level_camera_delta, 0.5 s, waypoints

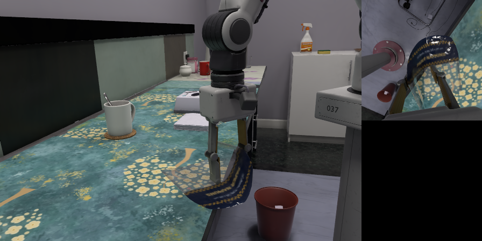R 88 280 569, 1 100 1, -89 2 -45, 54. Camera 300, -1 28 96, 100 4 0

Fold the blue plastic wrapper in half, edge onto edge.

R493501496501500497480
